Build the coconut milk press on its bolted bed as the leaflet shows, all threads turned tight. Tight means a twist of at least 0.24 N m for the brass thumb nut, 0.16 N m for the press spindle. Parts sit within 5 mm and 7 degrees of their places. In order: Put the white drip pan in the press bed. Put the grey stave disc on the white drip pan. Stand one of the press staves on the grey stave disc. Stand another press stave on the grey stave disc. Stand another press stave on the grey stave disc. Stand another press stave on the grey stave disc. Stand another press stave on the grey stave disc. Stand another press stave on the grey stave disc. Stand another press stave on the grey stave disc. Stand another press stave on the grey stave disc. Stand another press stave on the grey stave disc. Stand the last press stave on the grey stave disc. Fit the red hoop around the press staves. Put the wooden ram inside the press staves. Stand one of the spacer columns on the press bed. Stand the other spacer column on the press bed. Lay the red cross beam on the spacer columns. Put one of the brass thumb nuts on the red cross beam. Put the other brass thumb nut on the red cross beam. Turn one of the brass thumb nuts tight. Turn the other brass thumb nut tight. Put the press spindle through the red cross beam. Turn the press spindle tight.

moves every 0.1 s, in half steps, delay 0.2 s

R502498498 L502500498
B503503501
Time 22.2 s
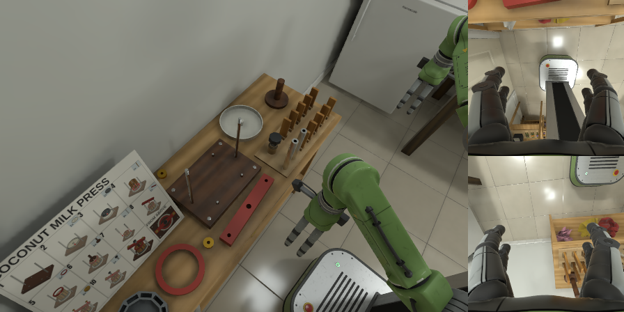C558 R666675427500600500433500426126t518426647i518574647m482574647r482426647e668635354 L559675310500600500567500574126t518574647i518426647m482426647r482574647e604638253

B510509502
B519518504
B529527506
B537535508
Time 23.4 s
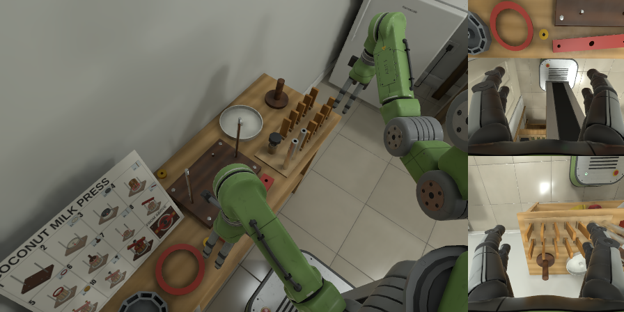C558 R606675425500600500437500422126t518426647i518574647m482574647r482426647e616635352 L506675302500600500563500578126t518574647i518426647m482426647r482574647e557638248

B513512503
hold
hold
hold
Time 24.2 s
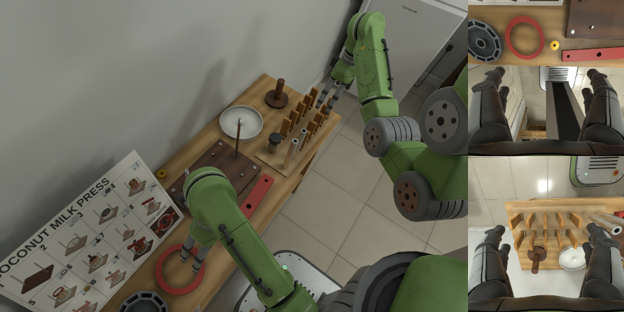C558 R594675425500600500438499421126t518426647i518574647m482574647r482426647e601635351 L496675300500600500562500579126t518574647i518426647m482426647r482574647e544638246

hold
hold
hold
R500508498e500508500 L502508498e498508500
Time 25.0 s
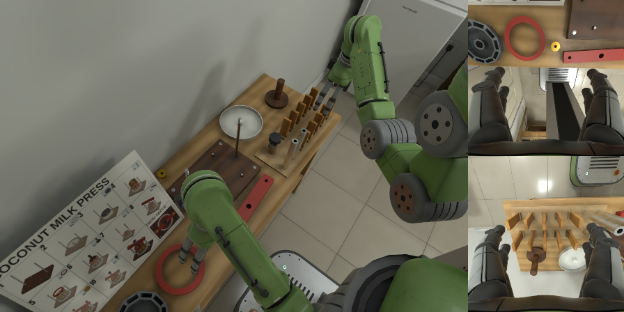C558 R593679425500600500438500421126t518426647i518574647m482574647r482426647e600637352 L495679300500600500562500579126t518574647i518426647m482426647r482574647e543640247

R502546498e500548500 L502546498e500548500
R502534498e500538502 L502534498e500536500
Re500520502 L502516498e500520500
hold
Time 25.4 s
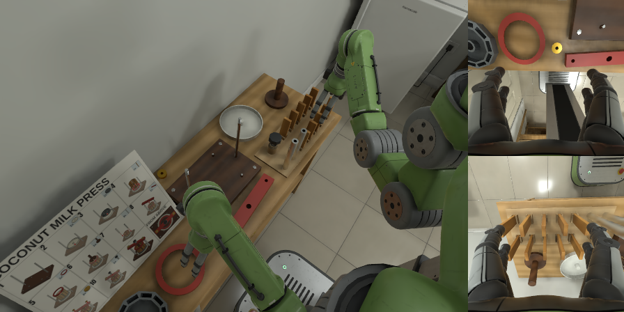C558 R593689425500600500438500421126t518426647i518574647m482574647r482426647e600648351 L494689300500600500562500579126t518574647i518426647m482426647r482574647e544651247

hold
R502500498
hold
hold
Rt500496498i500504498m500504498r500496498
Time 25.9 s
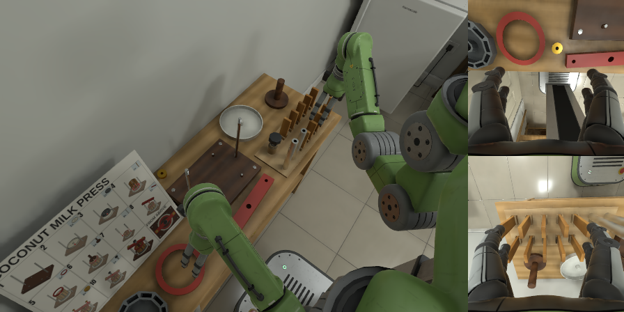C558 R593690425500600500438500421126t518426647i518574647m482574647r482426647e600650352 L495690300500600500562500579126t518574647i518426647m482426647r482574647e543653247

Rt500487492i500514493m500514493r500486493
Rt500479486i500522487m500522487r500478487
Rt500478483i500523484m500523484r500477484
Ri500516488m500516488r500484488
Ri500509493m500509493
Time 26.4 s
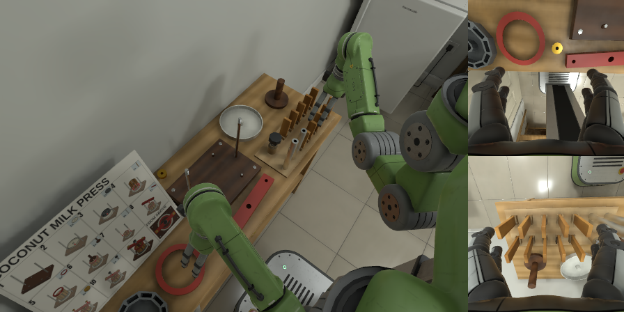C558 R593690425500600500438500421126t518409636i518590638m482590638r482410638e600650352 L495690300500600500562500579126t518574647i518426647m482426647r482574647e543653247

hold
hold
R480506500r500501500 L488512490500494500500t500498500i500502500m500502500r500498500
R456512505t500501501i500499501m500499501r500501500 L473528487500488500500t500492500i500508500m500508500r500492500
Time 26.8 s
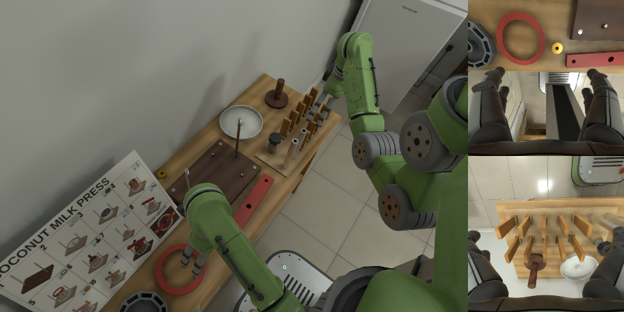C558 R593690425500600500438500421126t518399627i518602628m482602628r482399629e600650352 L495690300500600500562500579126t518574647i518426647m482426647r482574647e543653247

R429520512r500499500 L455546489500480500500t500488500i500512500m500512500r500488500
R410524518 L442554495500474500500t500489500i500511500m500511500r500489500
R398526519 L434554497500470500500t500492500i500511500m500511500r500489500e470528524
R394524519 L431550493500468502500t500494500i500511500m500511500r500489500
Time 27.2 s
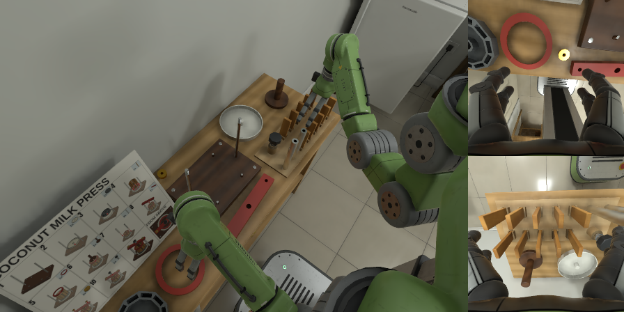C558 R583694427500600499438500421126t518400628i518602629m482602629r482399630e598652354 L488697298500600500553500585111t518564647i518436647m482436647r482564647e542657248

R393528517r500501500 L433538479500466502500t500495500i500511500m500511500r500489500
R395532513 L438526464500466502500t500495500i500511500m500511500r500489500
R398540510 L445518448500466502500t500493500i500511500m500511500r500489500
R400544510e454508524 L450514437500466502500t500492500i500511500m500511500r500489500
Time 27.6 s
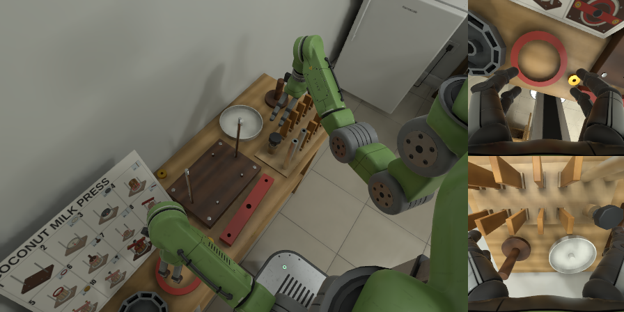C558 R560700431501600499438500421126t518400628i518602629m482602629r482399630e589656361 L474706296501600499532500595090t518555647i518449647m482449647r482551647e535663253

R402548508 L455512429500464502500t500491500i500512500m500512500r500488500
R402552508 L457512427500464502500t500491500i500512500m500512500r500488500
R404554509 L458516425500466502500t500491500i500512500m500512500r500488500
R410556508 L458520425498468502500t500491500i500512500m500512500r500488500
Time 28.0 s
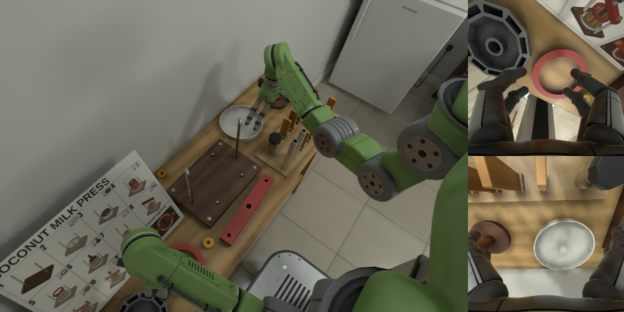C558 R540710433501600499438500421126t518400628i518602629m482602629r482400630e579657367 L464710283501600500507500600066t518545647i518463647m482463647r482537647e532665253

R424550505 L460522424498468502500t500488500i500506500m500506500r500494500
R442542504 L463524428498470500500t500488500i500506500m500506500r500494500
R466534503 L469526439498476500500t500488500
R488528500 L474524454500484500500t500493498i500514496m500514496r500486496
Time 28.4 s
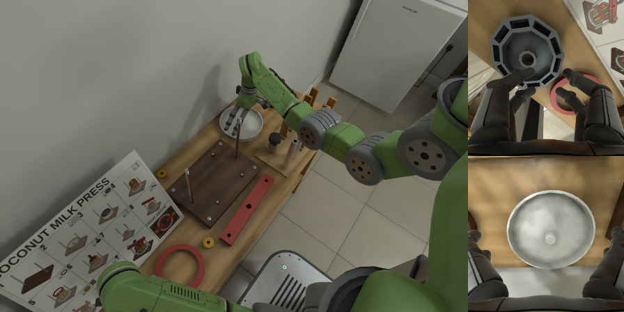C558 R522721434501600499438500421126t518400628i518602629m482602629r482400630e569656373 L455714267500600501483499599041t518532647i518475647m482475647r482525647e529667251

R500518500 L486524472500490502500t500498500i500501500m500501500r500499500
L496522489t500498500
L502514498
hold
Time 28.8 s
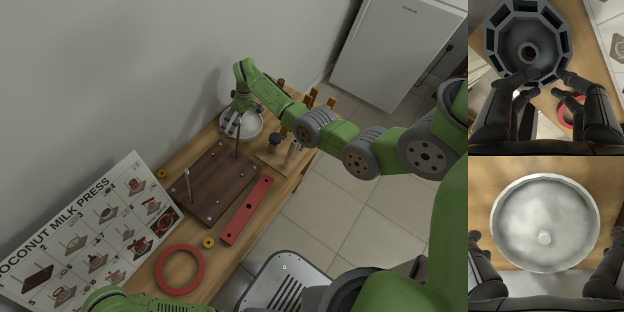C558 R519726435500600499438500421126t518400628i518602629m482602629r482400630e566656374 L450720259501600501473499596026t518524646i518482646m482482646r482518646e526669250

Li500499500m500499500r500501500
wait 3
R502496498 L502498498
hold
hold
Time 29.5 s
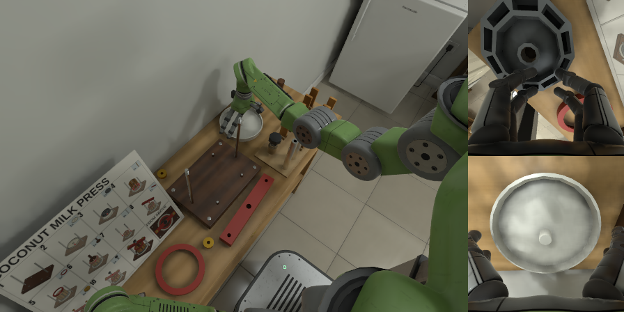C558 R519726435500600500438500421126t518400628i518602629m482602629r482400630e566656374 L450721259500600500473500596028t518522647i518478647m482478647r482522647e526670250

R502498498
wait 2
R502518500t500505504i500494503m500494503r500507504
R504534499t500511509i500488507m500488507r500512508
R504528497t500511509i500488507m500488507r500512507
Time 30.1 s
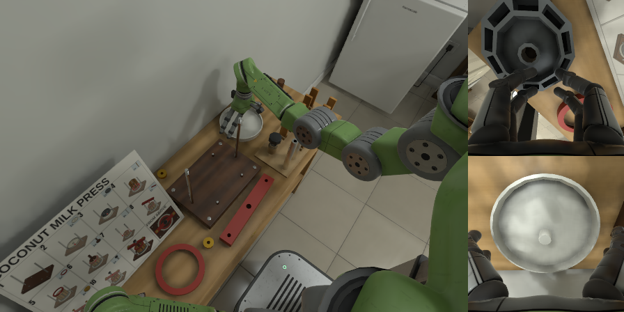C558 R519726435500600500438500421126t518400628i518601630m482601630r482400630e566656374 L450721259500600500473500596028t518522647i518478647m482478647r482522647e526670250

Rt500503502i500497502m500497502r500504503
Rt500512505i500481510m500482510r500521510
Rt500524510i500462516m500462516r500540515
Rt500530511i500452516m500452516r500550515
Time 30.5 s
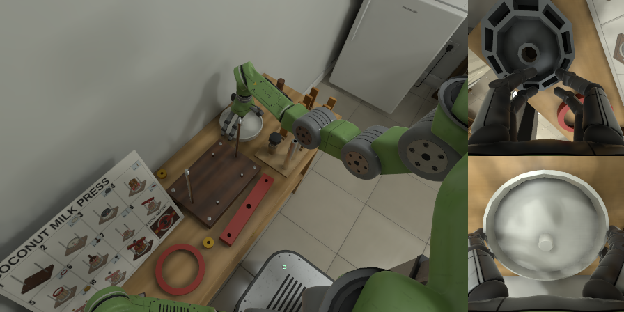C558 R519730435500600500438500421126t518407634i518594634m482594634r482406634e566657374 L450721259500600501473500596028t518522647i518478647m482478647r482522647e526670250

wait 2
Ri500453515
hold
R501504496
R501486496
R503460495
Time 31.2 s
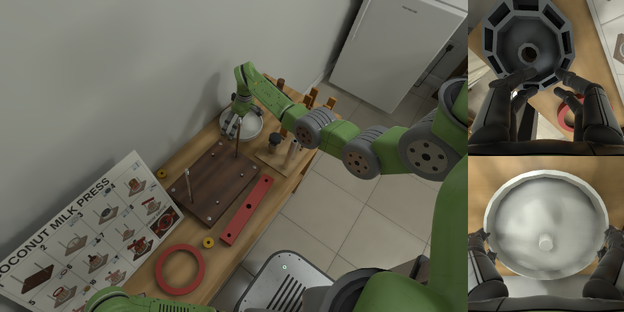C558 R519730435500600500438500421126t519410635i518592635m482592635r482409635e566657374 L450721259500600501473500596028t518522647i518478647m482478647r482522647e526670250

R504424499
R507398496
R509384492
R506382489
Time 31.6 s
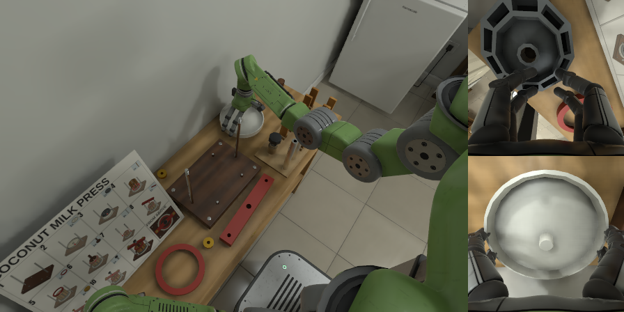C558 R519720435500600500438500421126t519410635i518592635m482592635r482409635e567657373 L450721259500600500473500596028t518522647i518478647m482478647r482522647e526670250

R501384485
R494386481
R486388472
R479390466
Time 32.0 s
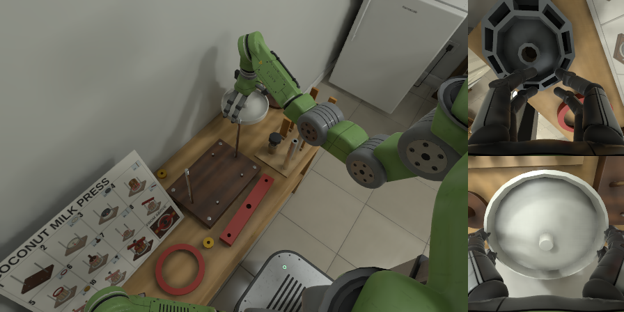C558 R520697432500600500438500421126t519410635i518592635m482592635r482409635e567650372 L450721259500600500473500596028t518522647i518478647m482478647r482522647e526670250

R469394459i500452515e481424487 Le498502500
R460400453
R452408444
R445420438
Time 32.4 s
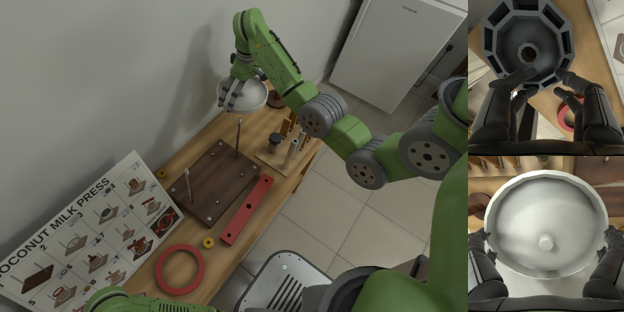C558 R515676425500600500438500421126t519410635i518592635m482592635r482409635e565638370 L450720259500600500473500596028t518522647i518478647m482478647r482522647e526671250

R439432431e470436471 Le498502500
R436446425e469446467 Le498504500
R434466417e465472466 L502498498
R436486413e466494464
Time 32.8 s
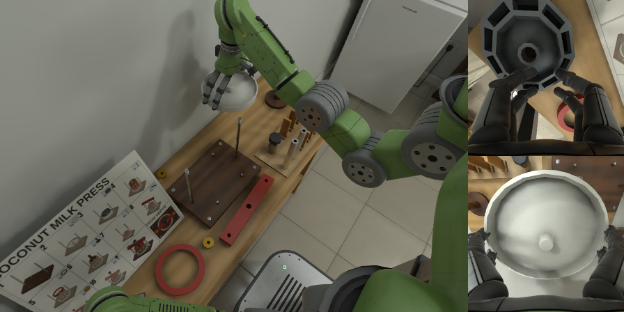C558 R503661412500600500438500421126t519410635i518592635m482592635r482409635e559625365 L450721259500600500473500596028t518522647i518478647m482478647r482522647e526671250

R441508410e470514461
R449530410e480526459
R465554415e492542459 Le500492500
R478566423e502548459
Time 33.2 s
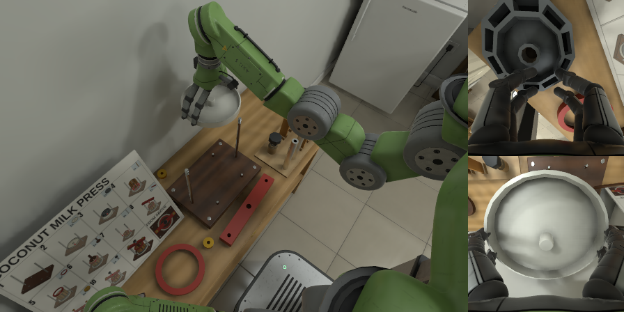C558 R490661394501600500438501421126t519410635i518592635m482592635r482409635e553623357 L450721259500600500473500596028t518522647i518478647m482478647r482522647e526671250

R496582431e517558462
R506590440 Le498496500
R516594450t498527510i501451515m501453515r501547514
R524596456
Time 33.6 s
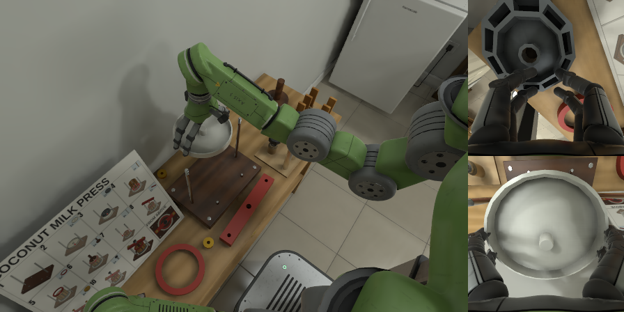C558 R486676378501600500438500421126t519410635i518592635m482592635r482409635e553632349 L450721259500600501473500596028t518522647i518478647m482478647r482522647e526671250

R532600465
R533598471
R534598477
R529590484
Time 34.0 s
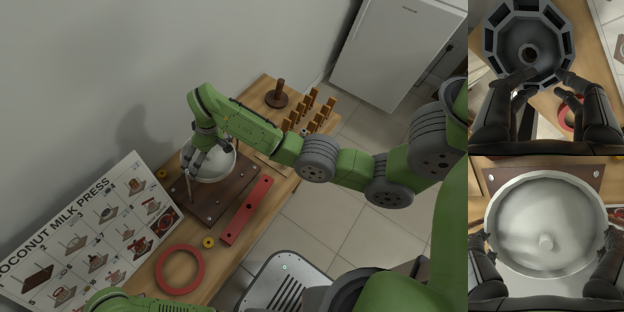C558 R491697370500600500438500421126t518410635i518592635m482592635r482409635e560648343 L450721259500600501473500596028t518522647i518478647m482478647r482522647e526670250

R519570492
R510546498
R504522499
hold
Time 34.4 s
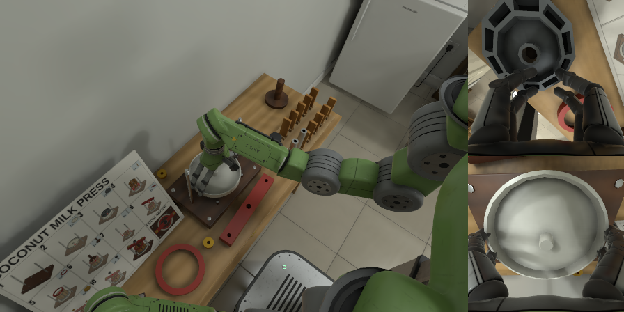C558 R495714367501600500438500421126t518410635i518592635m482592635r482409635e567659340 L450721259500600501473500596028t518522647i518478647m482478647r482522647e526670250

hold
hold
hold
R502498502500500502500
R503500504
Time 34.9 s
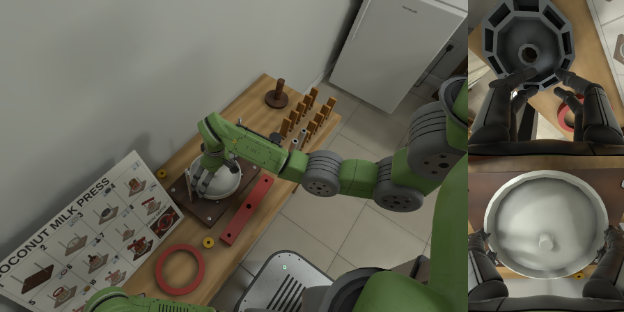C558 R495716367500600500438500421126t518410635i518592635m482592635r482409635e567661340 L450721259500600501473500596028t518522647i518478647m482478647r482522647e526670250

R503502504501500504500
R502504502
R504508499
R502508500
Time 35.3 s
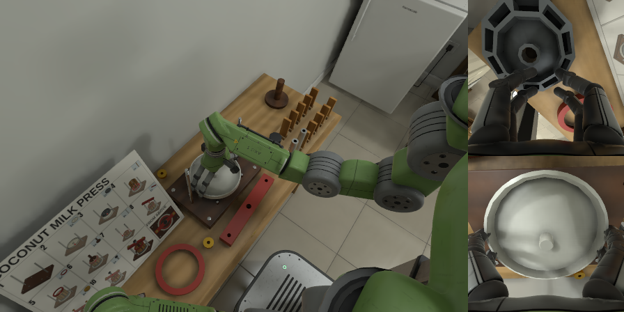C558 R495717368498600500438499421126t518410635i518592635m482592635r482409635e568661340 L450721259500600501473500596028t518522647i518478647m482478647r482522647e526670250

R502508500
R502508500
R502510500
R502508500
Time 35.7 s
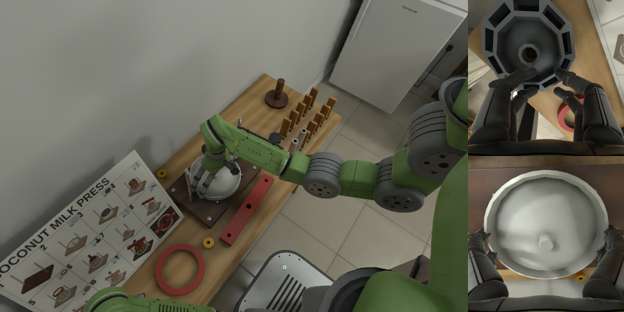C558 R495719368498600500438499421126t518410635i518592635m482592635r482409635e568663339 L450721259500600501473500596028t518522647i518478647m482478647r482522647e526670250

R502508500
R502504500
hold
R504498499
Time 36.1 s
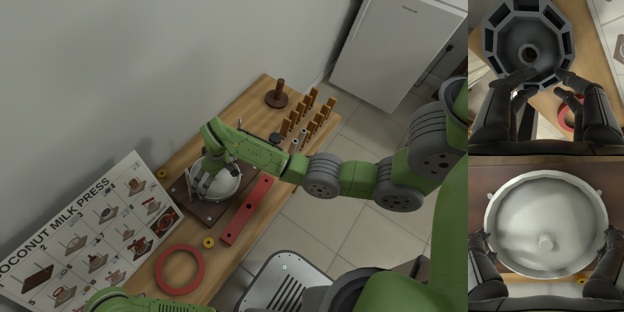C558 R495722368498600500438499421126t518410635i518592635m482592635r482409635e568663339 L450721259500600501473500596028t518522647i518478647m482478647r482522647e526670250

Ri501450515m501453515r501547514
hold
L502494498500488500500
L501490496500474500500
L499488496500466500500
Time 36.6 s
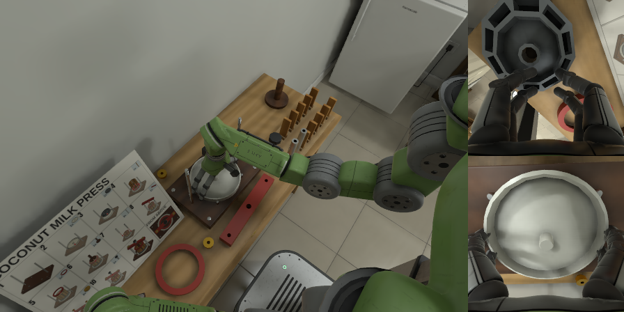C558 R496722367498600500438499421126t518410635i518592635m482592635r482409635e568664339 L450721259500600501473500596028t518522647i518478647m482478647r482522647e526670250

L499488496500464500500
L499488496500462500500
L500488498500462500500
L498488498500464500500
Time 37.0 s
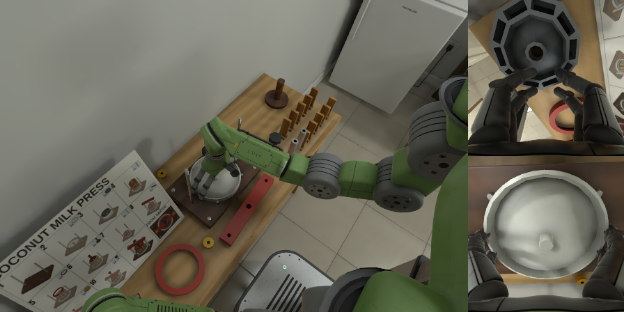C558 R496722367498600500438499421126t518410635i518592635m482592635r482409635e568664339 L450719258500600501453500588028t518522647i518478647m482478647r482522647e525670250

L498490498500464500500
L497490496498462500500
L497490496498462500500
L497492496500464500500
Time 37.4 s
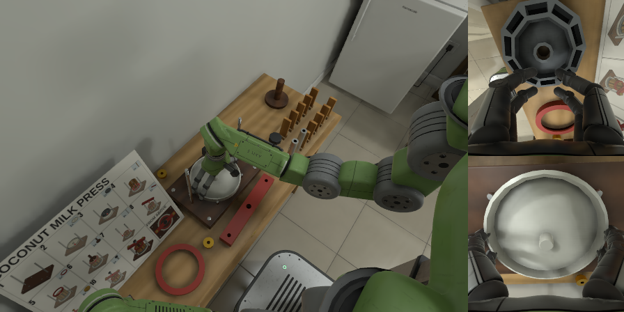C558 R496722367498600500438499421126t518410635i518592635m482592635r482409635e568664339 L449717258500600501431500572028t518522647i518478647m482478647r482522647e524670250

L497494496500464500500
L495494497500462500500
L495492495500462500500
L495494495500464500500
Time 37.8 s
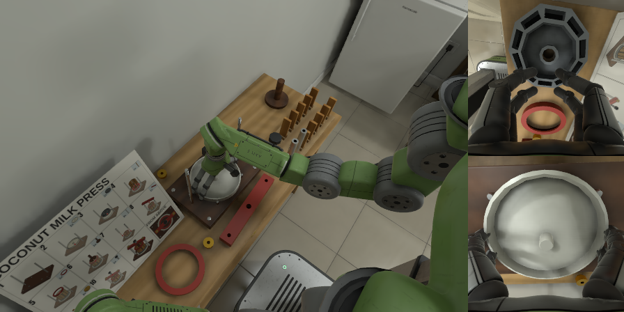C558 R496722367498600500438499421126t518410635i518592635m482592635r482409635e568664339 L448715257500600500414500551028t518522647i518478647m482478647r482522647e523670250

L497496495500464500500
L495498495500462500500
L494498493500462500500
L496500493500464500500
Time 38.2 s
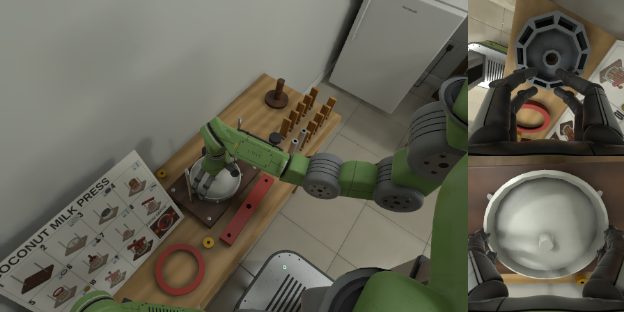C558 R496722367498600500438499421126t518410635i518592635m482592635r482409635e569664339 L446715256500600500404500526028t518522647i518478647m482478647r482522647e521671250

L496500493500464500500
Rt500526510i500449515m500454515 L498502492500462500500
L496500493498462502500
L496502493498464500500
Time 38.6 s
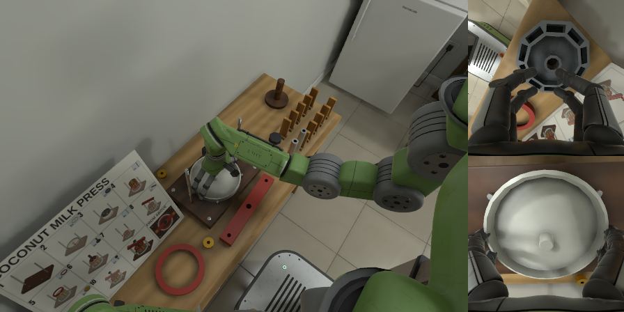C558 R496722367498600500438499421126t518410635i518592635m482592635r482409635e569664339 L445715254500600500400500500028t518522647i518478647m482478647r482522647e520672249

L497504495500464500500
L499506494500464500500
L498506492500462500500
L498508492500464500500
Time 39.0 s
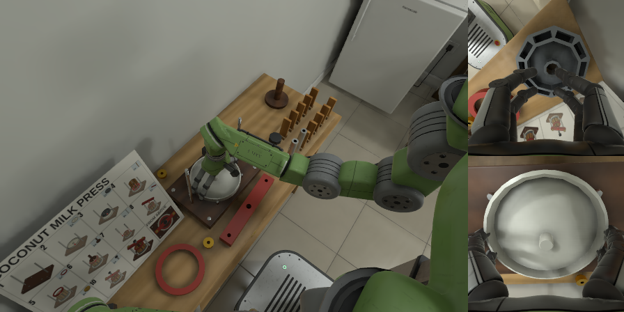C558 R496722367498600500438499421126t519410635i518592635m482592635r482409635e569664339 L444716253500600500404500473028t518522647i518478647m482478647r482522647e518673249

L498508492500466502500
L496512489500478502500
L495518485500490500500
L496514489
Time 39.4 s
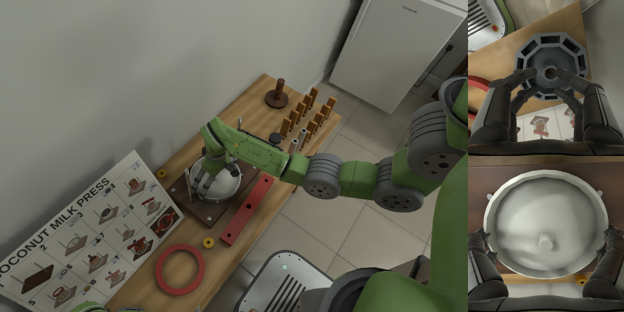C558 R496722367498600500438499421126t519410635i518592635m482592635r482409635e569664339 L443718251500600500414500449028t518522647i518478647m482478647r482522647e518675249

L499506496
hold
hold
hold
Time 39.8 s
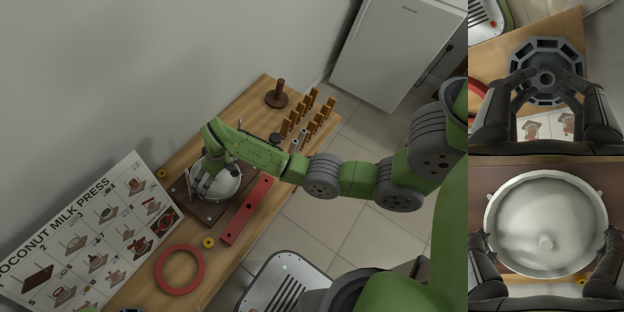C558 R496722367498600500438499421126t519410635i518592635m482592635r482409635e569664339 L442721249500600500417500445028t518522647i518478647m482478647r482522647e517676248

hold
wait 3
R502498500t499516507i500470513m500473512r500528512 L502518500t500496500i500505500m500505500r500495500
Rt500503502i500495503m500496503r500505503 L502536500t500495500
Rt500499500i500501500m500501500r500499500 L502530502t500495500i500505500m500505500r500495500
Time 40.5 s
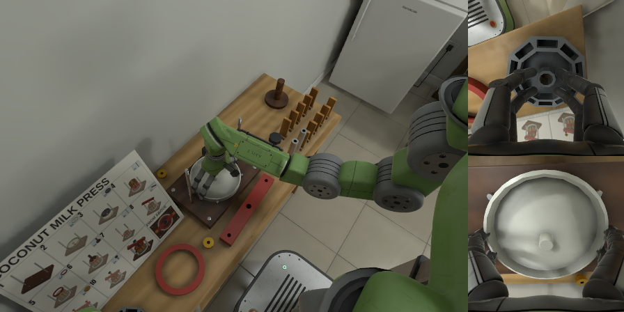C558 R496722367498600500438499421126t519410635i518592635m482592635r482409635e569664339 L442721249500600500416500445028t518522647i518478647m482478647r482522647e517676248

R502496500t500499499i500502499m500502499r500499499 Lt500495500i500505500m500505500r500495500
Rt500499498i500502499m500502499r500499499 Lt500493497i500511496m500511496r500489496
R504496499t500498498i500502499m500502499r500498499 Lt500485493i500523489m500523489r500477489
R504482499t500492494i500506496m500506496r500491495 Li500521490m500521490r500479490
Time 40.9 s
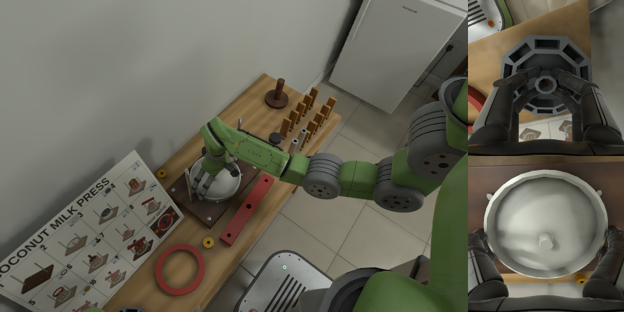C558 R495722367498600500438499421126t519407633i518595633m482595634r482407634e569664339 L442726249500600500416500445016t518515647i518484647m482484647r482516647e518677248

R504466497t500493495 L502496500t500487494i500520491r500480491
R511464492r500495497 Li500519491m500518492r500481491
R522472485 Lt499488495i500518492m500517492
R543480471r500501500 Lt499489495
